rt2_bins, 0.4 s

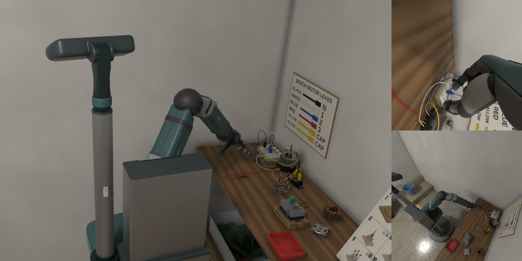R 411 -566 101, -14 -75 -64, 98 -19 0, 14, tips 15 26 124, 15 67 125, 6 43 75. Base. Camera -1064 359 943, 83 -38 -40, -38 -92 7

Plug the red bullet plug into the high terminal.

0 128 128 128 128 128 128 217 128 128 128 128 128 128 128 128 128 64 126 140
